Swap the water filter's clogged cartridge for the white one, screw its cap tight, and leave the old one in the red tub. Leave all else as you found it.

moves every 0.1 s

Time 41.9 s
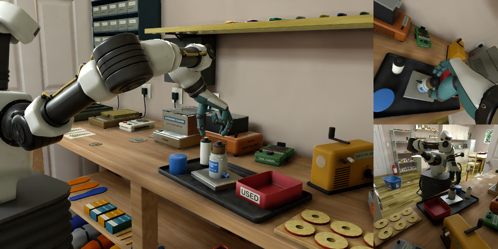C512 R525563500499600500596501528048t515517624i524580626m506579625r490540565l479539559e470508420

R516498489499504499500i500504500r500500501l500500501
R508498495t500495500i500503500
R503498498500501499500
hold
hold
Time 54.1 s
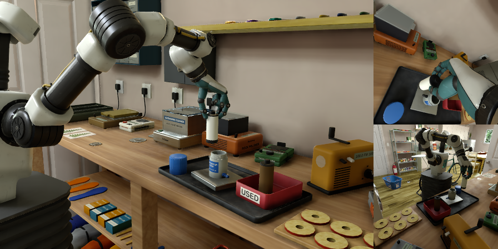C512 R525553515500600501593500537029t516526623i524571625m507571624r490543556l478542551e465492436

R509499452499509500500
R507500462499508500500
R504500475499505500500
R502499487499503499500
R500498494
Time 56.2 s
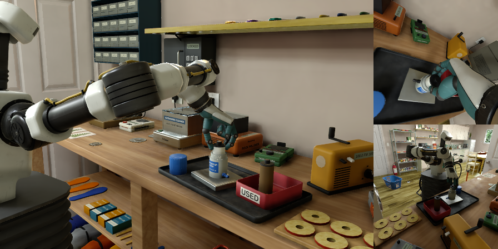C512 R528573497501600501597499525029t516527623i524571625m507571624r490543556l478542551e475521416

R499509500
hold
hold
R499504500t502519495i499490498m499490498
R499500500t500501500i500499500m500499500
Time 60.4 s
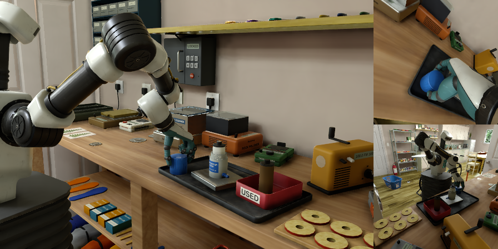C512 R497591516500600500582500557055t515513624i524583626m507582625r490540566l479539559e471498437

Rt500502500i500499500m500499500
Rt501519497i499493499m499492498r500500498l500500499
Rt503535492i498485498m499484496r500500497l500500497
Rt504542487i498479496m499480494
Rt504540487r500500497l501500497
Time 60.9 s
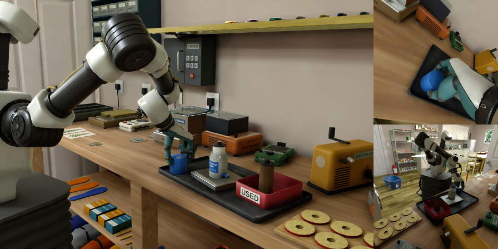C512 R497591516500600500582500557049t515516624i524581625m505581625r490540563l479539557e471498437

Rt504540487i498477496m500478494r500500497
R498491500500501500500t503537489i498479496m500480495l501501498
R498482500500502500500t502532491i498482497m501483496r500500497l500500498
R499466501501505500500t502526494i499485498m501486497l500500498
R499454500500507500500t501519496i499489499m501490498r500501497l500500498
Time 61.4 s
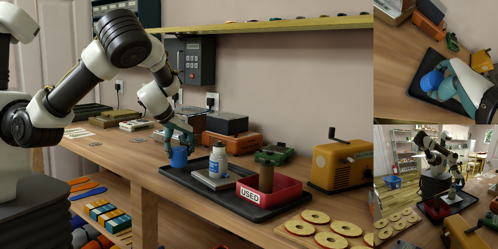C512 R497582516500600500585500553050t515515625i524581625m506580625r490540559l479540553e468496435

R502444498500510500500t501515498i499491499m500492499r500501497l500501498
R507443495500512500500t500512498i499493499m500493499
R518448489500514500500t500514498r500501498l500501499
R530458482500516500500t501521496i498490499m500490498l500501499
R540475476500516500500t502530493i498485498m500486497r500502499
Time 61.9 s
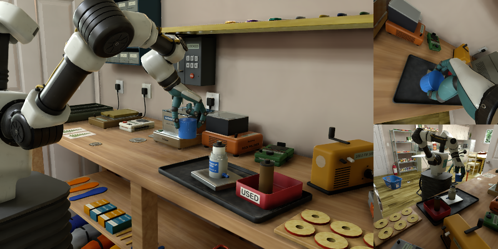C512 R507558511500600500595500531051t515515624i524581625m506580625r490541556l478541551e460490429

R546488472500516500500t503534492i498483498m500484496
R546497472500515500500t503534491i498482497m500483496
R542499474499513499500i498483497r499501500
R530499481499509499500t503531492i498484497m500485496
R518499488499506499500t502528494i498485498m500486497
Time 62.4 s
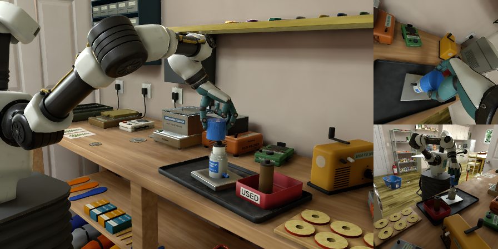C512 R527557499499600500599501510050t515515624i524580625m506580625r490543556l478541551e467500424

R508499494t502525494i498487498m500487497
R503499498t502523496i498488499m500489498
Rt502520496i499490499m500490498
R499498500t501519497m501491498
hold
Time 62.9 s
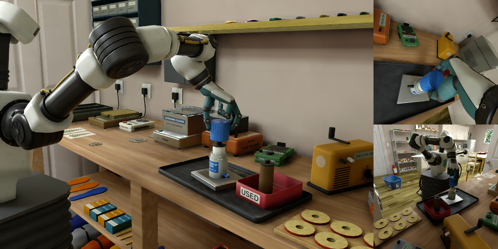C512 R529557498500600500600500509051t515515624i524581625m506580625r490543556l478541551e468501424

Rt501522496i498488499m500489498
Rt502526494i498487498m500488497
R498500500t502528494i498486498m500486497
R498504500t502529494i498485498
R498511499t502529493
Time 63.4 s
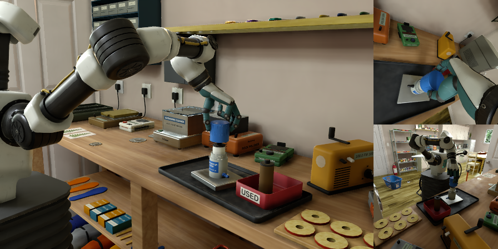C512 R529559498500600500600500509050t515515624i524580625m506580625r490543556l478541551e468501424

R498519499
R498520498t502527494i498486498m500487497
R498516499
R497510499t502525495i498487498m500488497
R497506500t502524495
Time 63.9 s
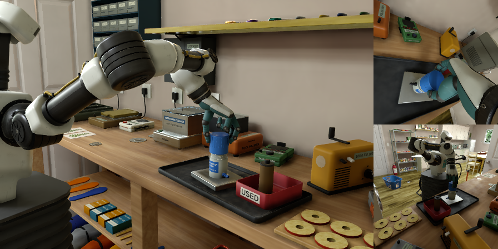C512 R528568497500600500600500509050t515515624i524580625m506580625r490543556l478541551e471507422

R498503500500496500500t502523496i498488499
R499501500500488500500t501522496m500489498
R499501500500485500500
R499503500t501524496
R499503500t501526495m501488498
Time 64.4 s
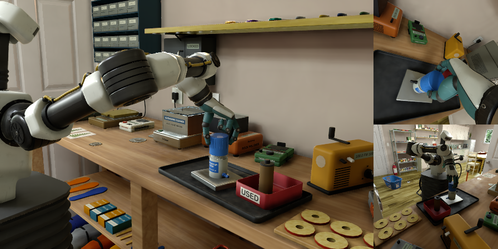C512 R528568497500600500597500523050t515514624i523580625m506579625r490543556l478541551e473515418

Rt501528494i499487498m501488497
hold
hold
R499500501500505501500
R499498502500512501500
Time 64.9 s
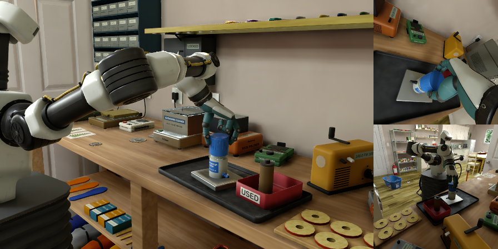C512 R528568497500600500598500519050t514514624i524580625m506579625r490543556l478541551e473514418

R498498503500520500500
R498498502500526500500
R497497501500529500500
R497497500500529500500
R497497499500524500500t502527495
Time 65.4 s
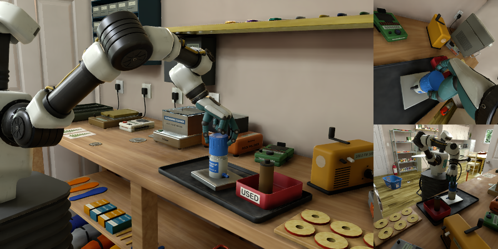C512 R528569497500600500596500474050t514515624i524580625m506580625r490543556l478541551e469497434

R498498499500517500500
R498498498500504500500
R499498498500492500500
R500498499500482500500t502525495m500488498
R500498500500477500500
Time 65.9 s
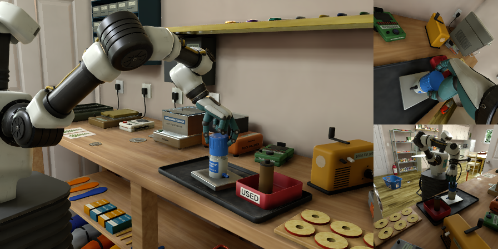C512 R528569497500600500598500480050t514515625i524580625m506580625r490543556l478541551e469497434

R499498501500475500500
R499498501500475500500
R498499500500475500500
R498499499500477499500
R498500499500485499500
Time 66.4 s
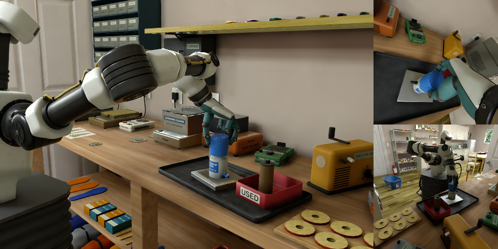C512 R528569497500600500598500521050t514515625i524580625m506580625r490543556l478541551e473513419

R499501500t503525495i498488499
R498501501
hold
Rt501525495i498486498
R499499499t501526494m500487497
hold
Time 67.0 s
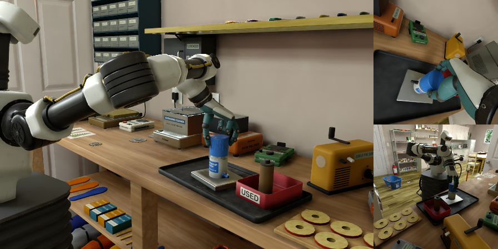C512 R528569497500600500597500524050t516515624i524581626m506580625r490543556l478541551e474516417

R498499499500507500500
R498499499500518500500
R498499500500531500500
R498499500500544500500
R498499500500552500500t500525495m500488497
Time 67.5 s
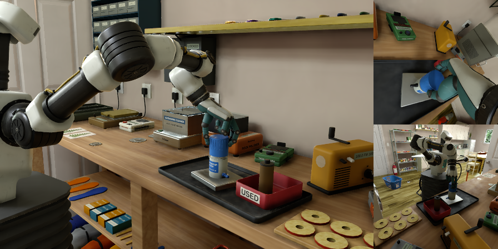C512 R528569497500600500599500486050t516515624i524581625m506580625r490543556l478541551e470500431

R498499501500555500500
R498499501500555500500
R498499500500554500500t500524495i498487498
R498499500500554500500
R498499501500554500500
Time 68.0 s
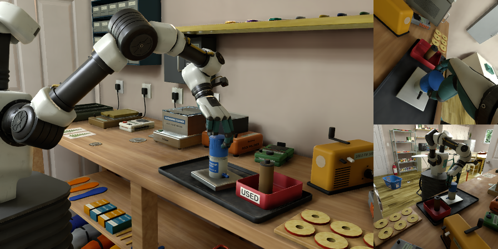C512 R528570498500600500546500411050t515515624i524580625m506580625r490543556l478541551e470493461

R498499501500554500500t501523496i498488499m501489498
R498499501500554500500
R498498501500548500500
R499499501500540500500
R499499500500526500500t501512499i499493500m500494499
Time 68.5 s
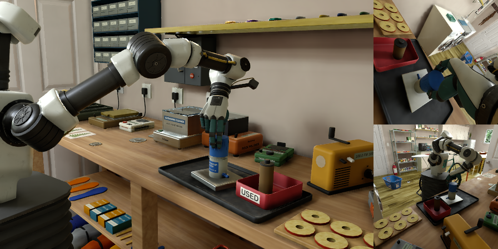C512 R529570498500600500463500407050t515515624i524581626m507580626r490543556l478541551e478506473

R498499500500514500500t500499500i500499500m500499500
Rt500498500i500502500m500502500
R498499500501501500500t500496500i500504500m500504500
Rt500493500i499506500m500506500r500499502l500499501
Ri499506500m499505500r500500504l501497503
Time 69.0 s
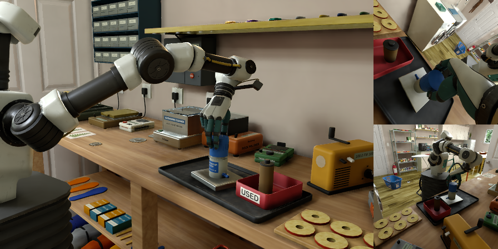C512 R528570498500600500451500413059t515510625i524585626m507585626r490543557l478541551e479508473

Rt500497500i499501500m499501500r500499504l501498505
Ri500498500r501497504l500499503
Rt500501500r500497504l500500502
R499498499500493500500t500496500i500504500m500505500r500499504l500501503
R499498497500480500500r500501503
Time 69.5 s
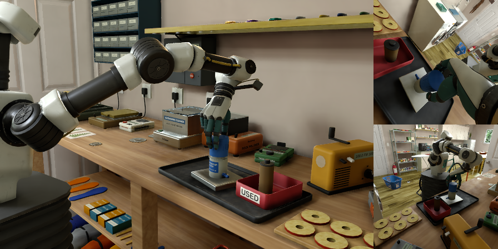C512 R529570498500600500454500411065t515507625i524587626m506587626r490540563l478539556e479508473

R499498497501464499500r500500502l500500503
R499497498502450499500r500500502
R499497498503442500500
R499497499503438501500l501500501
R499498499503438501500
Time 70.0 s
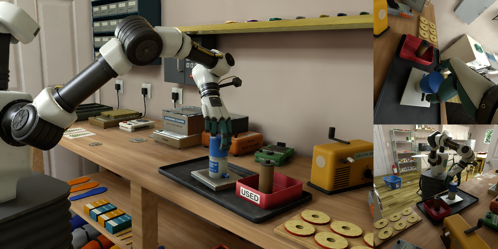C512 R529570497498600504537504407072t515503625i524591626m506591626r490540566l478539559e472495461

R500498500503437502500
R500499500503438503500
R499499501502441503500
R499499501501444502500
R499498501500447501500
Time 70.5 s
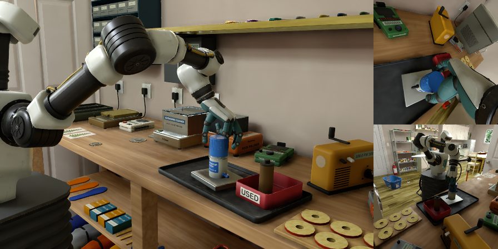C512 R529570497490599502599510486073t515503625i524591626m506591626r490540566l479539560e472501431

R498498501500449500500
R498498501500455500500
R498498501500461500500t500503500i500499500m500497500
R498498501499474500500t500511500i500490500m500488500
R498499500499487499500t500511500
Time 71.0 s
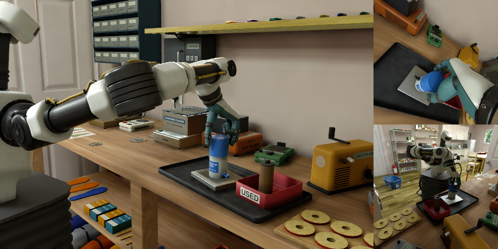C512 R529570498491599495583511555066t515507625i524588626m506587626r490540566l479539560e476521417

R498498500500497500500t500510500i500491500m500494500
R499498500500502500500t500498500m500496500
R499498500500513500500t501501499i500499499m500497499
R499498499500525500500t502519497i499491498m500489497r500500498l500500498
R498498499500537500500t503536492i499484497m499484495r500500497
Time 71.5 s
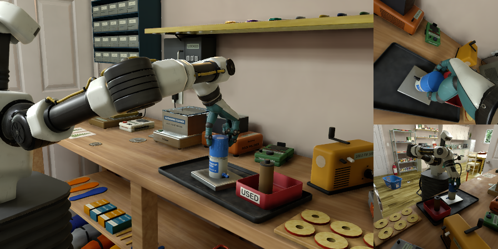C512 R529570498490599496590511543053t515512624i524580625m506579625r490540566l479539559e475517418

R499498499500545500500t504543488i498480497m499480494l501500497
R499497499500551500500t504540489i498481497m499481495r500500497
R499498499500556500500t504538490i498480497m500480495r500500497l501501497
R499498498500560500500t504534492i498482497m500482496r500500497
R499498499499562500500t503527495i499486498m500486497r500500497l500500498
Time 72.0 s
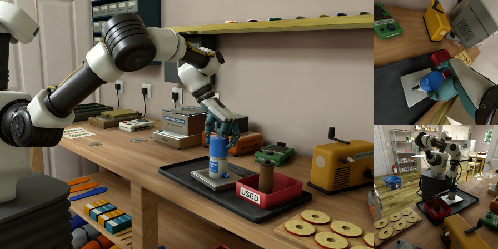C512 R529570497490599505589511457050t514513624i524579625m506578625r490540561l479540555e471496440

R498498499500563500500t503520497i499491499m500490498r500500497l500500498
R498498499500563499500t503514498i499494499m500493498l500500498
R498498499500563500500t503510499i499496500m500494499r500501497l500501498
R498498500500563500500t503509500m500495499l500501498
R498498500501562500500t503513499i499494500m500493499
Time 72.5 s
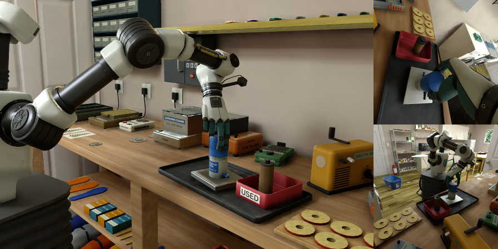C512 R529570497500600510502510401052t514512624i524580626m506579626r490541557l479541552e475499463

R498498500501562500500t504520497i499490498m500489497r499502499
R498499500501563500500t505528495i499485498m499484496
R498499500501563500500l500501500
R498498500501562500500t504526495
R499498499501563500500t503525495i499486498m500486496
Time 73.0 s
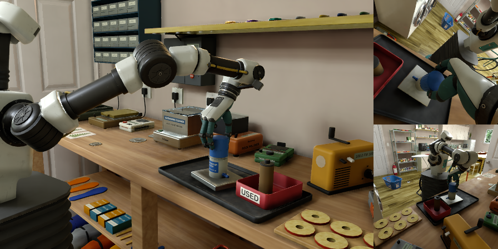C512 R528570498509599504413510451050t516514625i524580626m506579626r490543556l478542551e482511466

R499498499501563499500t502524496i499487498m500487497r500501499
R499498499501563499500t501522496i499488498m500488497
R499498499501562499500
R499498499501560500500t502520497i499490499m500489497
R499498500501558500500t503519497
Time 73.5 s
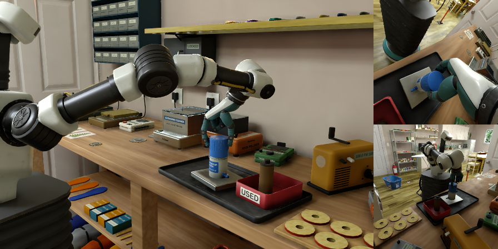C512 R529570498509599493416511553051t514513624i524579625m506579626r490543556l478542551e483513447

R500498500501555499500
R499498500501552499500
R499498499501549499500t504520497
R499498499501545499500t504521496i498489498m500488497
R499498500500544499500t504522496i498488498m500487497
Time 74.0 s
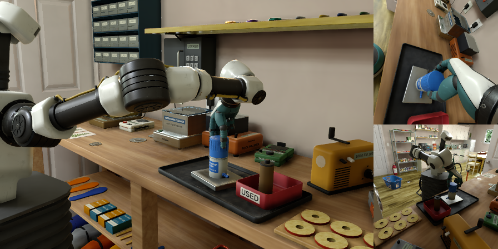C512 R529570498500599489487511599051t514514624i524580626m506579625r490543556l478542551e480521424

R499498500500541499500
R499498500500537499500t503521497m500488497
R499498500500526499500t501509499i500495500m500494499
R498498500500513499500t499500500i500501500m500501500
R498498500500505499500t500498500i500503500m500503500
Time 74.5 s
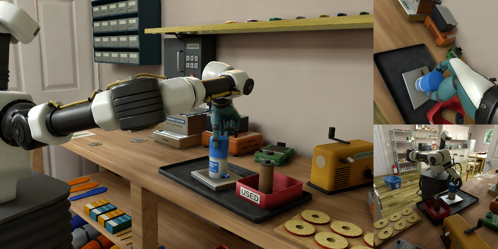C512 R529570498496599491539510592053t515512624i524580625m506580626r490543556l478542551e478528416

Rt500496500i500505500m500505500
R498498500500500500500t501495500i500506500m500506500r500499502l500499501
Ri500503500m500504500r500498506l501498505
Rt500499500r500499504l500499503
R499498500500496500500t500495500i500504500m500505500r500498506l501498505
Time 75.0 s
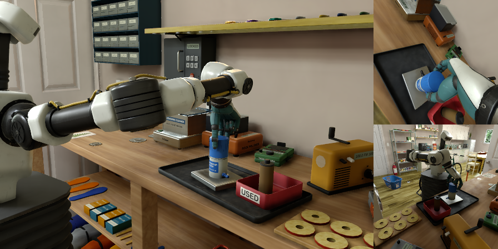C512 R529570498496599491540510591064t515507624i524586625m506586625r490542560l478540555e478528416

R498498500500484500500r500499505l501499504
R498498500500472500500i500504500l501499504
R498498500500463500500
R498498499500459500500r500500501
R498498499500456499500
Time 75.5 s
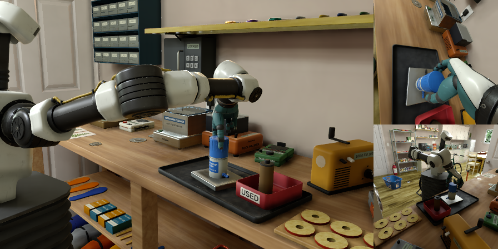C512 R529570498500599489493511599073t515503624i524591625m506590625r490541565l479539559e479521423

R497498500501453500500
R497498500501451500500
R498498500501448500500
R498498499500446500500
R497498499500442500500
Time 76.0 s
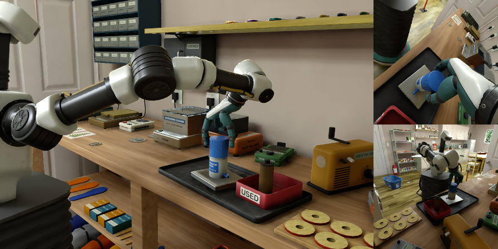C512 R529570498508599493420511559073t515503624i524591625m506591625r490540566l479539559e483514445

R497498499500439500500
R498498498501438500500
R498498498500437500500
R498498498500438500500
R499498498500438500500
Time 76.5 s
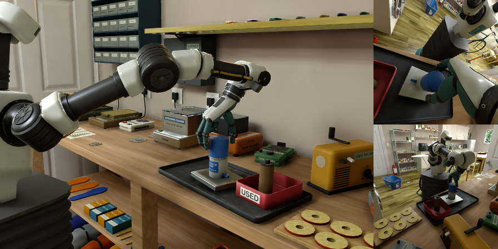C512 R529570498509599505410510458073t515503624i524591625m506591625r490540566l479539559e483511465

R499498498500438499500
R500498498500438499500
R500498498500438500500
R500498499499437500500
R500498499499438500500
